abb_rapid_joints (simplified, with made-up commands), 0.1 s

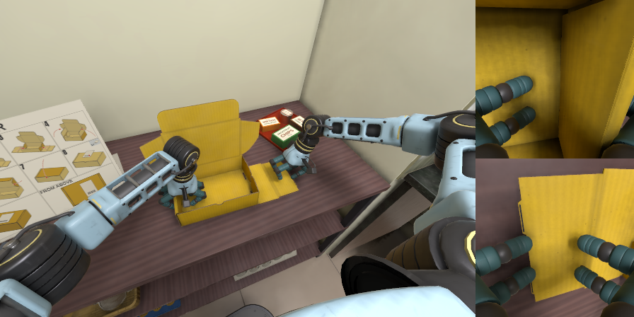R joints 89 73 -115 90 -69 57 103, 450 -365 6, 5 33 -94, 12 93 34, 40, tips 19 -28 112, 19 28 113, -19 28 112, -19 -28 112. L joints 65 -3 -79 59 -125 95 142, 497 -12 6, 3 19 -98, 13 97 19, 43, tips 19 31 115, 19 -28 114, -19 -28 114, -19 31 115. Torso joints 676. Base. Camera 119 -34 575, 61 -28 -74, -42 -91 0
T_ROB_R: MoveAbsJ [88.7,73.1,-115.3,90.0,-69.0,56.8,103.4], v10, fine, tool0;
T_ROB_R: g_MoveTo 39.6;
T_ROB_R: Set_thumb [18.5,-27.6,111.8];
T_ROB_R: Set_index [18.6,28.2,112.5];
T_ROB_R: Set_middle [-18.6,28.1,112.4];
T_ROB_R: Set_ring [-18.6,-27.9,112.1];
T_ROB_L: MoveAbsJ [64.5,-2.7,-78.8,58.7,-124.7,95.1,142.1], v10, fine, tool0;
T_ROB_L: g_MoveTo 42.7;
T_ROB_L: Set_thumb [18.7,31.1,114.9];
T_ROB_L: Set_index [18.6,-27.8,113.5];
T_ROB_L: Set_middle [-18.6,-27.8,113.7];
T_ROB_L: Set_ring [-18.6,31.3,115.0];
Set_torso [675.5];
Set_base [0.0,0.0,0.0];

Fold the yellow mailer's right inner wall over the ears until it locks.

T_ROB_R: MoveAbsJ [88.9,72.5,-115.1,90.3,-69.2,57.0,104.6], v30, fine, tool0;
T_ROB_R: g_MoveTo 39.8;
T_ROB_R: Set_thumb [18.5,-28.0,112.6];
T_ROB_R: Set_index [18.6,28.1,112.6];
T_ROB_R: Set_middle [-18.6,28.7,112.6];
T_ROB_R: Set_ring [-18.6,-28.0,112.1];
T_ROB_L: MoveAbsJ [64.1,-4.2,-79.9,55.4,-125.4,94.2,141.5], v150, fine, tool0;
T_ROB_L: g_MoveTo 55.4;
T_ROB_L: Set_thumb [18.7,31.2,114.9];
T_ROB_L: Set_index [18.6,-45.8,119.5];
T_ROB_L: Set_middle [-18.6,-45.8,119.7];
T_ROB_L: Set_ring [-18.6,32.0,115.0];
Set_torso [674.4];
Set_base [0.1,-0.2,0.0];
